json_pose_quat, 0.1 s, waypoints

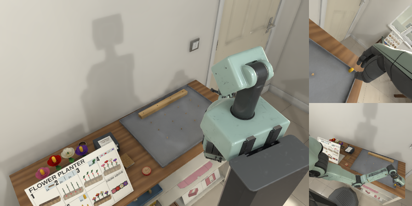R 534 -482 98, 1 -5 -100, 28 -96 5, 27, tips 19 33 149, 30 79 150, 8 79 150, -13 48 80. Base. Camera -337 438 1215, 68 -30 -67, -41 -91 -1
{"arm": {"position": [0.534, -0.482, 0.098], "rotation": [0.023, 0.990, 0.142, 0.001], "gripper": 0.027, "thumb": [0.019, 0.033, 0.149], "index": [0.030, 0.079, 0.150], "middle": [0.008, 0.079, 0.150], "ring": [-0.013, 0.048, 0.080]}, "base": [0.000, 0.000, 0.000]}

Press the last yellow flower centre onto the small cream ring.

{"arm": {"position": [0.539, -0.486, 0.084], "gripper": 0.026, "thumb": [0.020, 0.033, 0.149], "ring": [-0.013, 0.048, 0.079]}, "base": [0.000, 0.000, -0.001]}
